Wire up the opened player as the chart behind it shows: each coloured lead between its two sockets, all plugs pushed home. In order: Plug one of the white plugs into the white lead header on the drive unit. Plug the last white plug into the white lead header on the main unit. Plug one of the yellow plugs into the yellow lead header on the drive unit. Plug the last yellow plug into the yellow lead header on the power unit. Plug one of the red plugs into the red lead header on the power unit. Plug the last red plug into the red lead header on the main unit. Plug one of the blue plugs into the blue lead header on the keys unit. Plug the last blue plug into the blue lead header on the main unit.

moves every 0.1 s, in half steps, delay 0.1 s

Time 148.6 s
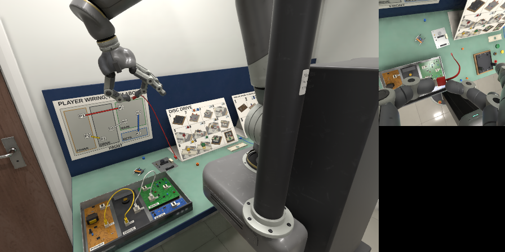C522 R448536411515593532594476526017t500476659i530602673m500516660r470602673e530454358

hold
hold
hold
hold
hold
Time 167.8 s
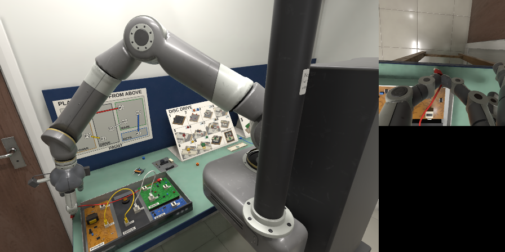C522 R390625374484599495445495584000t500488676i530598675m500505678r470602674e475493377

R514500512484500519500i500497501
R510500507489500513500
hold
hold
hold
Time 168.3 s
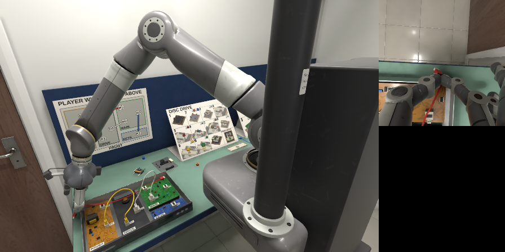C522 R392625375473595486446496584000t500488676i530595676m500505678r470602674e481490388

hold
hold
hold
Rt500520490i500501500m500470482
Rt500513493i500510495m500482489r500509494
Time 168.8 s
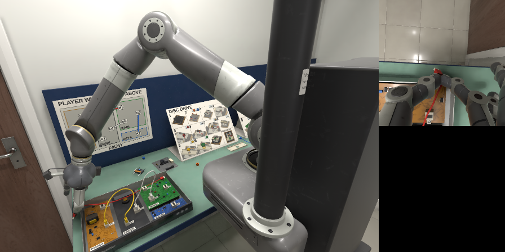C522 R392625376473595486446497584000t500488676i530595676m500505678r470602674e481490389

Rt500500498i500520489m500500497r500517488
Rt500494500i500521487m500510500r500521484
Rt500492501i500517488m500511501r500518486
Rt500493501i500512490m500510501
Rt500497500m500504500r500505496
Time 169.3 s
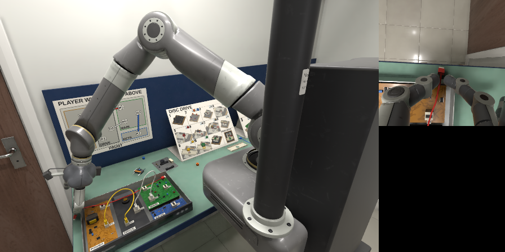C522 R392625376473595486446497584009t500483676i530619662m500515678r470622660e481490389

hold
R498498499t500497500m500502500
R494494495r500501499
R490492493500502496500t500495500m500505500
R488492492501502494500
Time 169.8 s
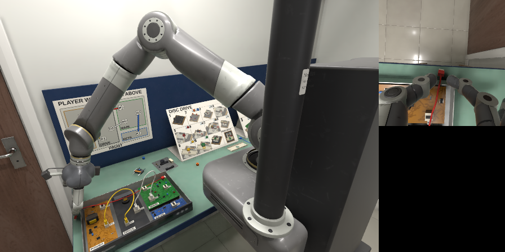C522 R391624375473595486446497584018t500478676i530624657m500519678r470623659e481490388

R489494495500500496500
R495496497
hold
hold
R500510500504506491500
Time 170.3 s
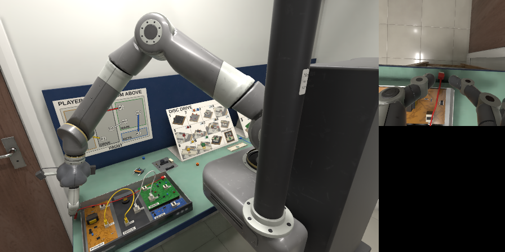C522 R389623374476596486446499584024t500475676i530625657m500523678r470623659e480491386

R500522500508512484500
R499526497509514482500
R500526500510512485500
R500524500507506490500
R499522497
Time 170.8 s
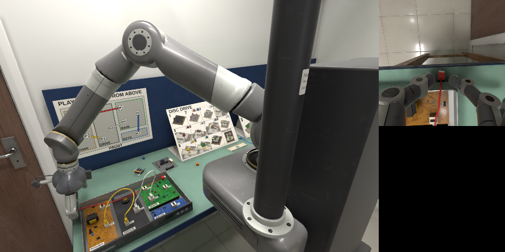C522 R390629374488599495455499589024t500475676i530625657m500523678r470623659e474496378

R500514500
hold
hold
Rt500504500m500496500
Rt500505500
Rm500495500
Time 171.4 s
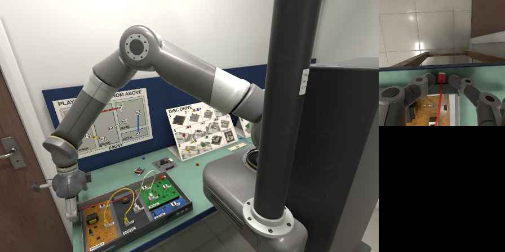C522 R389632374489599495455499589023t500476676i530625657m500522678r470623659e472498377

Rt500505500m500495500
Rt500505500m500495500
Rt500505500m500495500
Rt500503499m500495498
Rt500510495i500495505m500483492r500499501
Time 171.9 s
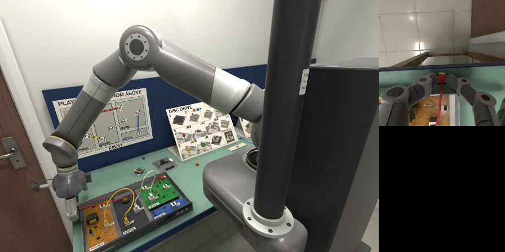C522 R389632374489599495455499589011t500482676i530625657m500517679r470623659e472498377

R500496500t500517492i500493506m500472486r500495504
R502482501t500519491i500493506m500470485r500491507
R502466501t500519491i500490508r500492507
R504460502i500494505m500470485r500492506
R502464501i500495503r500492505
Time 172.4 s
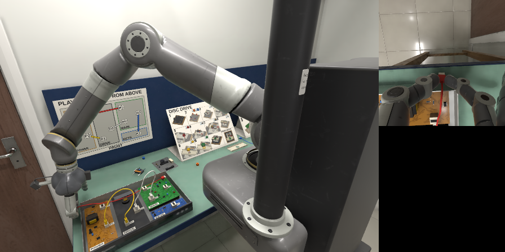C522 R390628374488599495455499589007t500484675i530614666m500515677r470615665e473496377

R502480501r500495503
Ri500497502
Ri500494504r500504498
hold
R502496501i500497501
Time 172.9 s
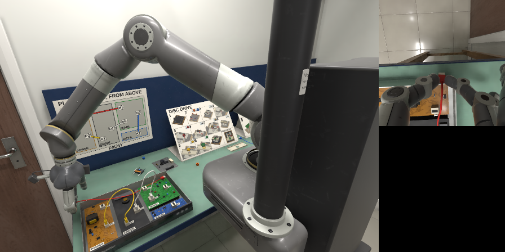C522 R390623374489599495455499589007t500484675i530607671m500515677r470604673e475493376

R506474505499500502500
R513448513496498504500i500499500r500499500
R527426522494496508500i500495502
R538418528494496508500i500494503r500497501
R546410532493496510500i500494503r500495503
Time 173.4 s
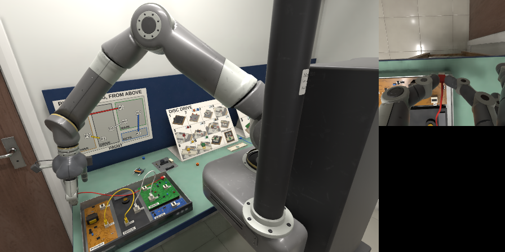C522 R393613377485599493454500589007t500484675i530602673m500515677r470606671e482485379

R554408536493494510500i500495502r500494503
R556406539493494510500r500494503
R556406539491494509500
R556408539491496509500r500496502
R557410542493496510500
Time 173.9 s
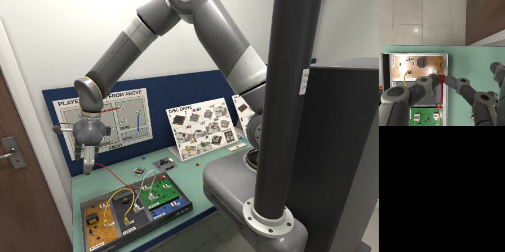C522 R407588386475596486449499586007t500484675i530594676m500515677r470599675e506467385

R561412544494496508500
R565416544493496505500
R567422545493496505500
R568428547496498504500
R572432549496498503500
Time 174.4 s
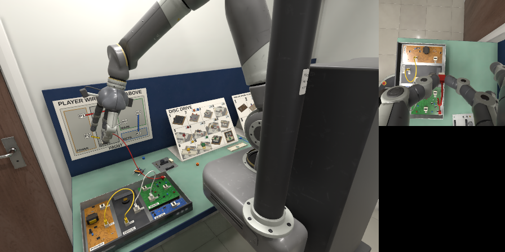C522 R424564398467592480447499585007t500484675i530594676m500515677r470596676e530457381

R575436551495498502500
R574438553495500502500
R577440552496500503500
R577446552
R577454552497500501500
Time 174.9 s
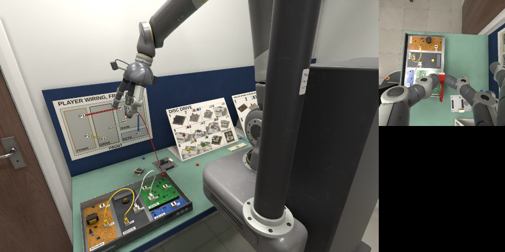C522 R444547412463590478446499584007t500484675i530594676m500515677r470596676e544452370

R570468548
R564482546
R562494542
R562504542
R556516539
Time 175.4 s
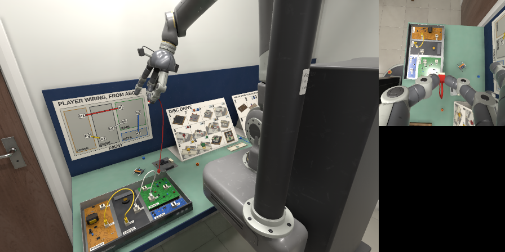C522 R463539424462590477446499584007t500484675i530594676m500515677r470596676e548451365

R548530533
R531546522
R513556509
R500560500
R488558492502500496500
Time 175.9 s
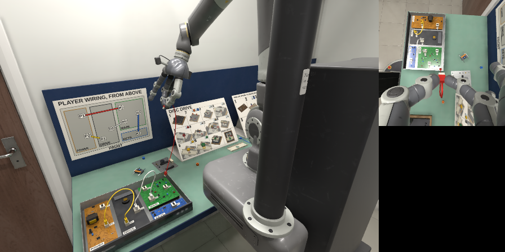C522 R474549432463590476446500584007t500484675i530594676m500515677r470596676e548452369

R471556479504500493500
R454554466507500490500
R445552457510500489500
R442550455510500489500
R439548456508500488500
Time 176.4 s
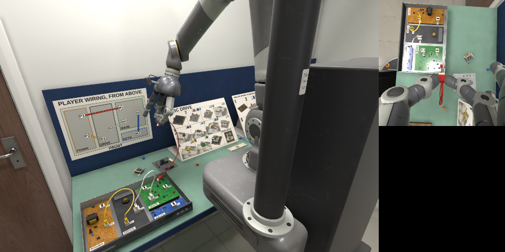C522 R465565425469593480446500584007t500484675i530594676m500515677r470596676e544453374

R439548456509500487500
R439548456511500487500
R442548455510500489500
R442550455510500489500
R442550455511500487500
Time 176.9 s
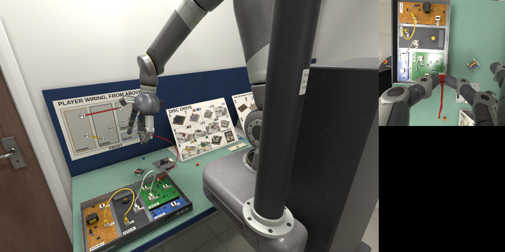C522 R449579413481597487446501584007t500484675i530594676m500515677r470596676e533456381

R441548453512500486500
R442548451515500483500
R444548452518498482500
R443548449519498480500
R443550449520498479500
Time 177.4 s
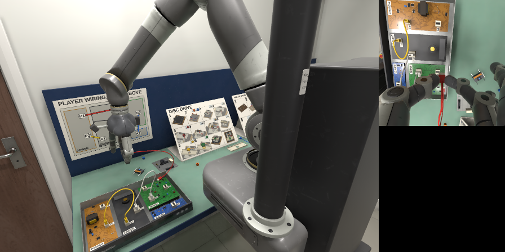C522 R433592400497600499445499584007t500484675i530594676m500515677r470596676e512464384

R443550449521498479500e404558472
R444550447521498479500
R446548451520498479500
R454548457516498481500
R464548469513498487500
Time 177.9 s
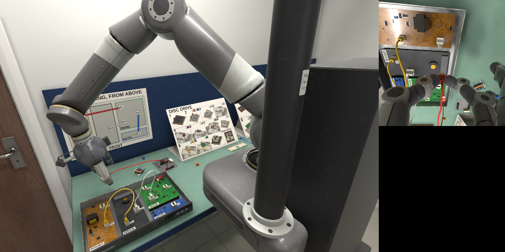C522 R418606387518597517444495583007t500484675i530594676m500515677r470596676e486481375

R477546479
R484544487503498499500
R488542492
R490536493
R496520496
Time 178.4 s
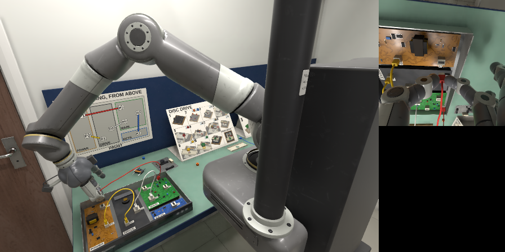C522 R411619381524594524442494582007t500484675i530594676m500515677r470596676e473494370

R498506499
hold
hold
hold
hold
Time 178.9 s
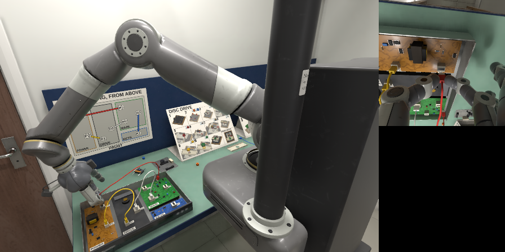C522 R410622381523594524442494581007t500484675i530594676m500515677r470596676e472496370

hold
R507476504495500506500
R512448508489502513500
R521424517485502521500
R527414522481502524500
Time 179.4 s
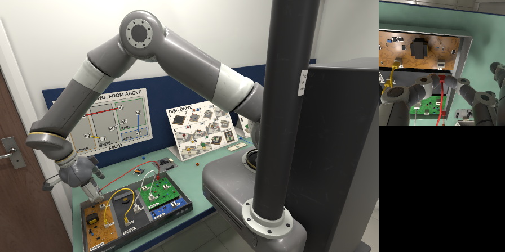C522 R411616381519596520443494582007t500484675i530594676m500515677r470596676e477490372

R537404534478502527500
R546402543474500529500
R550402547474500529500e624422529
R548404547475502528500e616436500
R547406544475502528500e608448489
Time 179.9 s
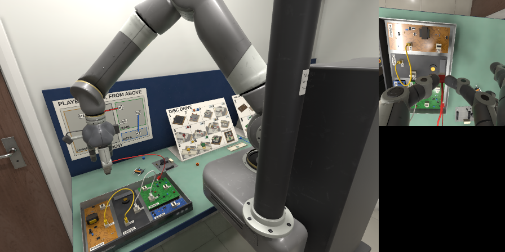C522 R421591391493600500445496583007t500484675i530594676m500515677r470596676e507466382

R548406547476502526500
R551412550480502521500
R550422547485500517500
R549428545487498513500
R549430545489498513500
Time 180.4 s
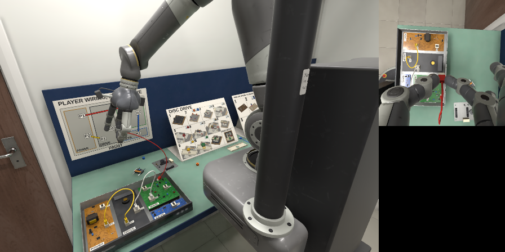C522 R434566403470594483447499585007t500484675i530594676m500515677r470596676e533455377

R543434539491500509500
R531438527493500505500
R522440518
R521444517
R528456521
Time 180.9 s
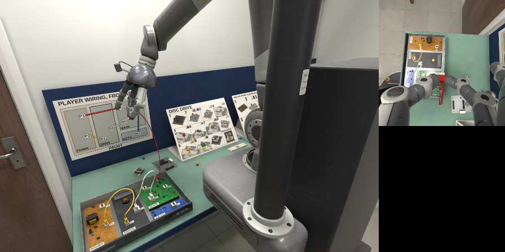C522 R444548411463590477446499584007t500484675i530594676m500515677r470596676e543452370

R535472524
R540486527
R542496528
R543498530
R543500530
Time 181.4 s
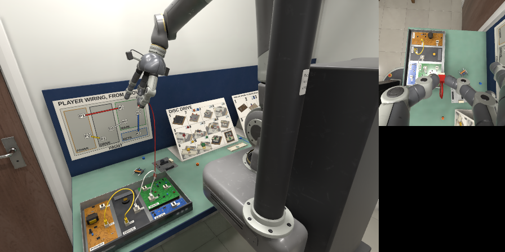C522 R454541418463590476446500584007t500484675i530594676m500515677r470596676e547452367

R544500529
R542500528
R541498530
R543498530
R540500527
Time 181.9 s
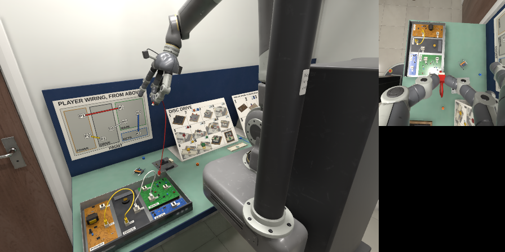C522 R466541426463590476446500584007t500484675i530594676m500515677r470596676e548452366

R536500522
R521500515
hold
R500500500
hold
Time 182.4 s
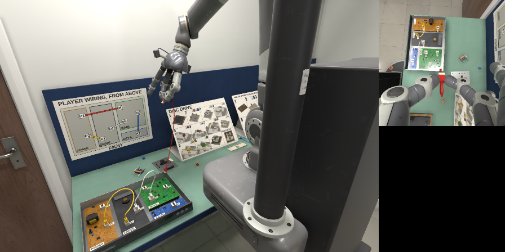C522 R473541431463590476446500584007t500484675i530594676m500515677r470596676e549452367

hold
hold
hold
hold
hold
